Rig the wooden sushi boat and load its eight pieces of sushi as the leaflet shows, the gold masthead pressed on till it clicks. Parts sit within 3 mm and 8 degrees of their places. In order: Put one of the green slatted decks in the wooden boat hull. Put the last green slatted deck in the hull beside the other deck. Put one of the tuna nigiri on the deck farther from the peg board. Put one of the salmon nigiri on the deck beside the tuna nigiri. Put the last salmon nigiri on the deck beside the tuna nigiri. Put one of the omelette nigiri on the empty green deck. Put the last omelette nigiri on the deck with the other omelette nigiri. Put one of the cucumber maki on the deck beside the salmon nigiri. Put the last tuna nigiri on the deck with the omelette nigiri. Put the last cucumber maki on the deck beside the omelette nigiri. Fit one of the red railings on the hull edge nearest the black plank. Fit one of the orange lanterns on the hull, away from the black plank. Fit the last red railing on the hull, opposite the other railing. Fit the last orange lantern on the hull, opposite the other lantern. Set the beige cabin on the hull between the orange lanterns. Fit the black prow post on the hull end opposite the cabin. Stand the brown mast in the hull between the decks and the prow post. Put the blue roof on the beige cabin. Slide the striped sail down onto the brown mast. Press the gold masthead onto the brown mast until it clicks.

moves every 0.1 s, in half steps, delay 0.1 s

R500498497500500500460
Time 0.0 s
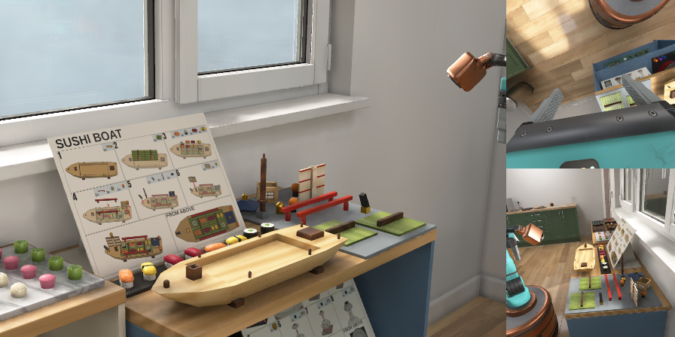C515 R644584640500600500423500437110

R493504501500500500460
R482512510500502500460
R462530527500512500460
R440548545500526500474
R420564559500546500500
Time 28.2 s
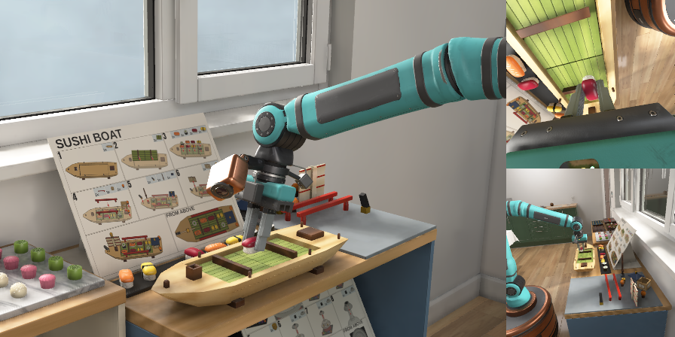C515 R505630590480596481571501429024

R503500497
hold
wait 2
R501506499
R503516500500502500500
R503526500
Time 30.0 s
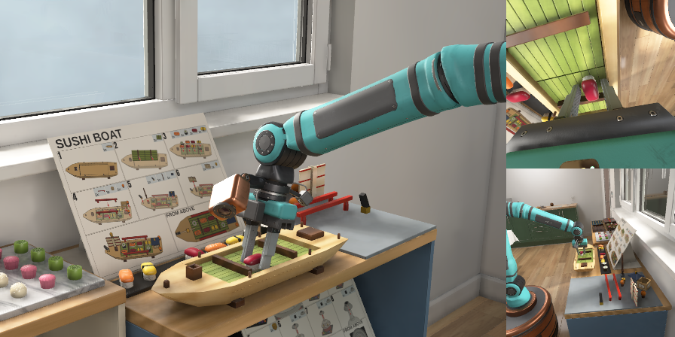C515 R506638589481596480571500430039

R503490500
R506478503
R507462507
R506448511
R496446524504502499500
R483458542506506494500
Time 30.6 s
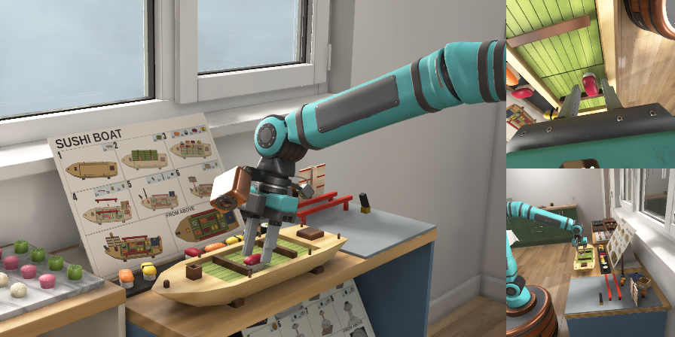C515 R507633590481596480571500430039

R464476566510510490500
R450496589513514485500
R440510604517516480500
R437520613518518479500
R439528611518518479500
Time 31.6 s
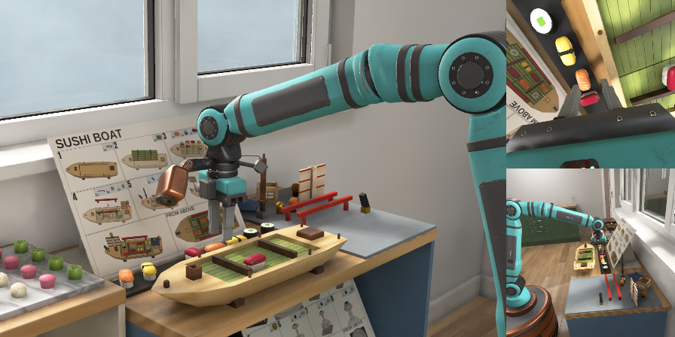C515 R488636623499600499558499418039

R499506507503500500500
hold
R501498499
hold
hold
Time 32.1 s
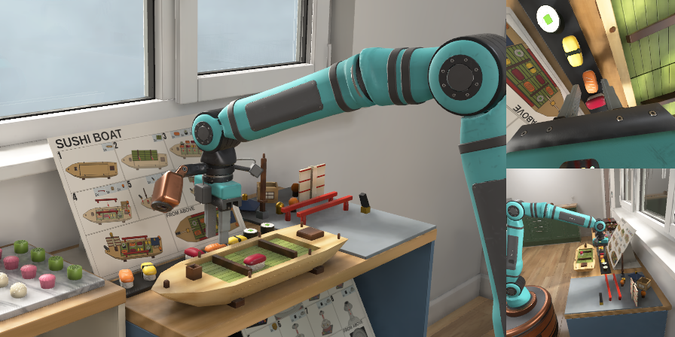C515 R487638625500600500557500418039

hold
R501506499
R501518499
R500530500
R501538501
R503536500
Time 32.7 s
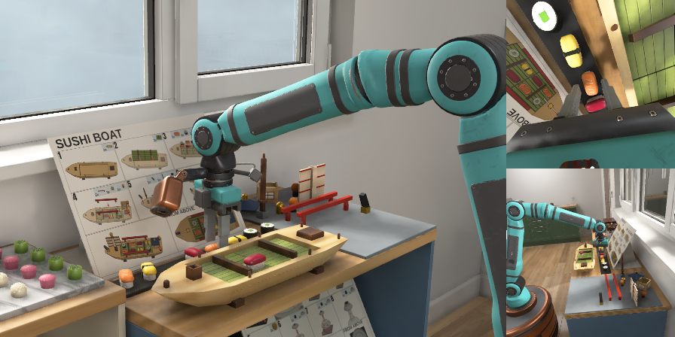C515 R486641625500600500557500418039

R503528500
R501516499
hold
hold
hold
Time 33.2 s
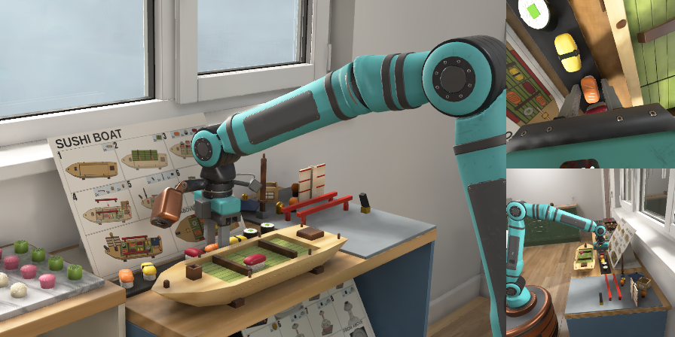C515 R486646625500600500557500418039

hold
R503496500500500500497
R503496500500500500496
hold
R501498499500500500497
hold
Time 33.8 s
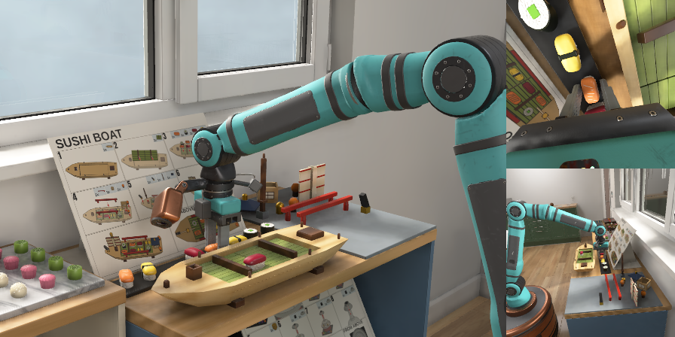C515 R487646625500600500557500418035

R501498499500500500497
hold
R503496500500500500497
hold
R503496500500500500497
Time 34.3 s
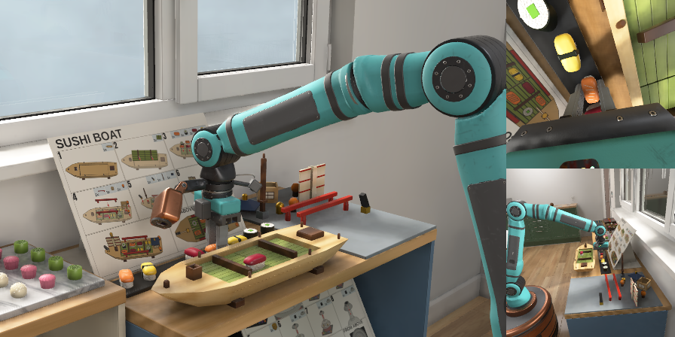C515 R487646625500600500557500418026

hold
R501498499
R501492499500498500500
R503482497500496500500
R504460490500492500500
R509434480500490500500
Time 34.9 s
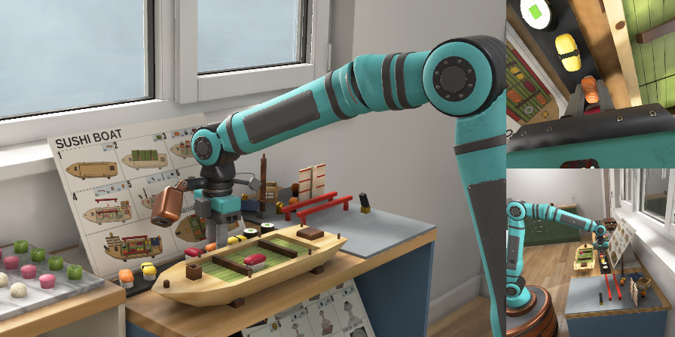C515 R487645625500600500558500419024

R516416462501488501500
R524410439500488500500
R532420418500486500500
R539440403500486500500
R539466400500484500500
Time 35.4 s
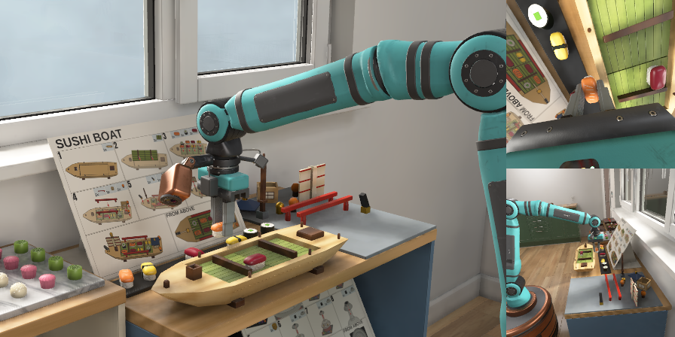C515 R490630615500600501565500424024

R536490408499486501500
R526510429499488501500
R517524455
R510526476499496499500
hold
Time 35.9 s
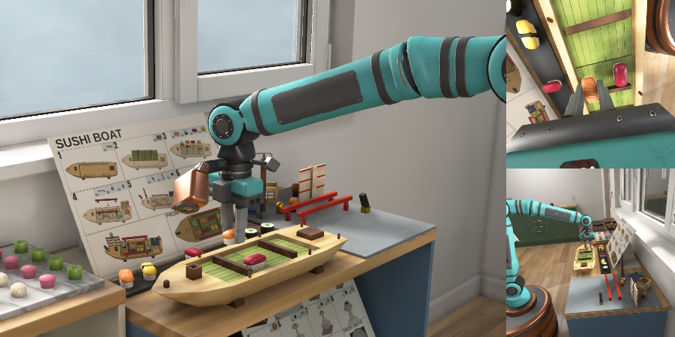C515 R496630600499600501571501430024

hold
hold
hold
R501506501
R501516501
R501526501
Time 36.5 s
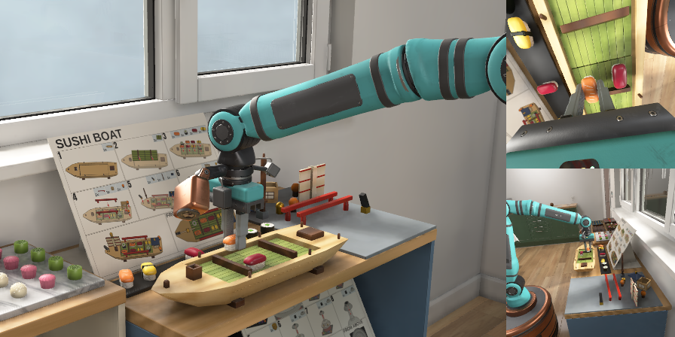C515 R496632599500600500571500430024

R503530500
R501528499
R501522499
R501512499
hold
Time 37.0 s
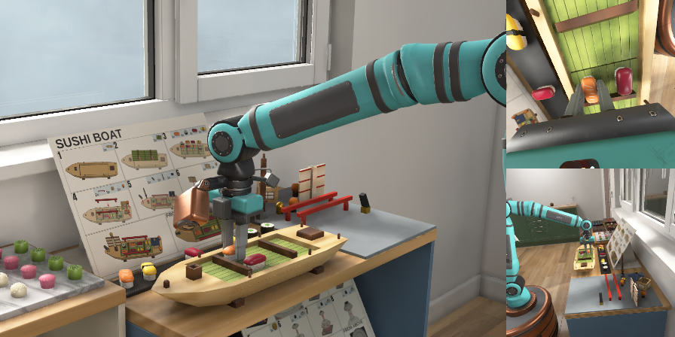C515 R496637600500600500571500430024

hold
R503500500501502501513
hold
hold
R501496499500500500500
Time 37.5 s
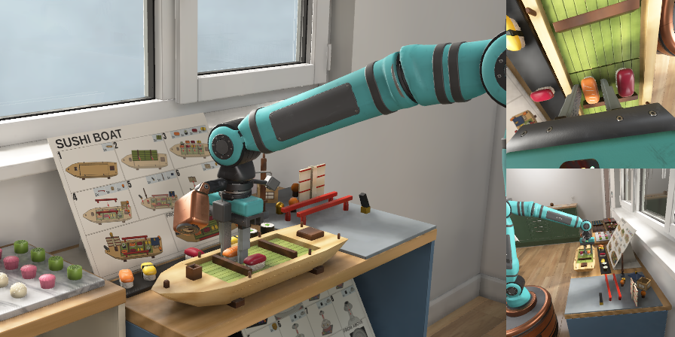C515 R496638600500600500571500429037

R501494499
R501484499
R500470500
R494452497499498501500
R483442494499492501500
R456450487500476500500
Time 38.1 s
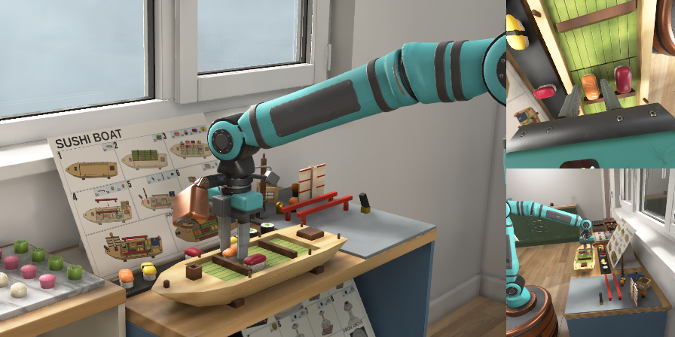C515 R496635600500600500571500430037

R427466480500458500500
R401486474500440500500
R387500471500428500500
R383508470500422500500
R381514468500418500500
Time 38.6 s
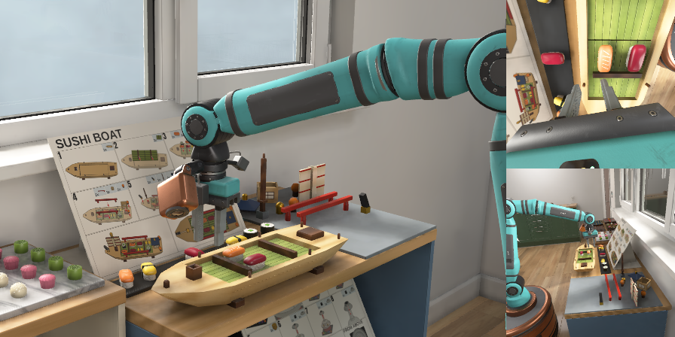C515 R482629596500600500588500453037

R383516467500418500500
R383518467500418500500
R384522468499424501500
R390526471499434501500
R415530477500454503500
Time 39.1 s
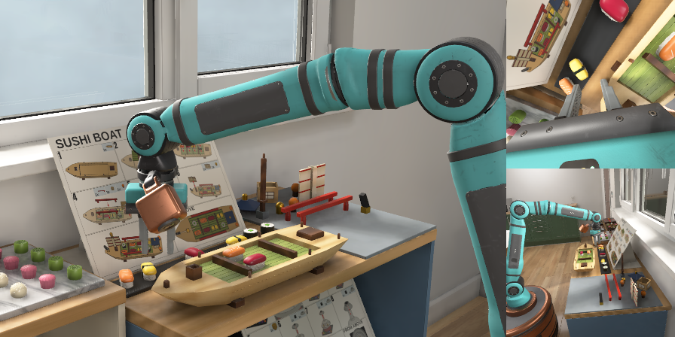C515 R458632589501600500600499508037

R445528484501474501500
R472518491501488501500
hold
hold
hold
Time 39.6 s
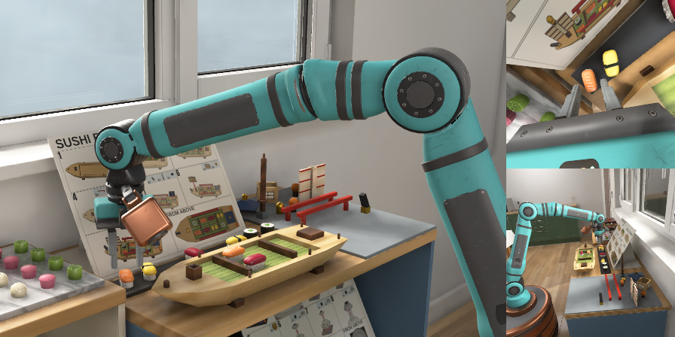C515 R446638586500600501596500528037

R503498500
hold
R503500500
R503506500
R503516500
R501528501500498500500
R501536501
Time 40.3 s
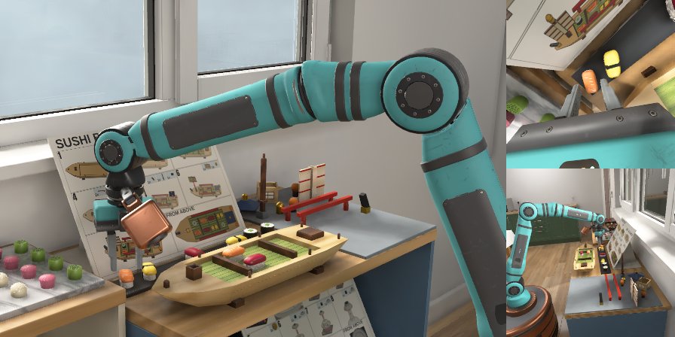C515 R446639586500600500596500528037

R500534500
R501528499
hold
R503508500
hold
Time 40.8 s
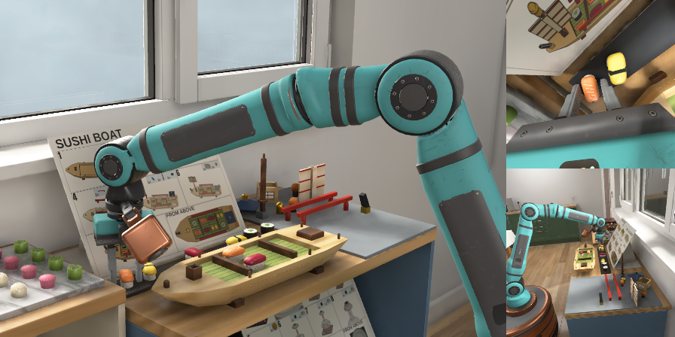C515 R445646586500600500596500529037

hold
hold
hold
R503496500500500500497
hold
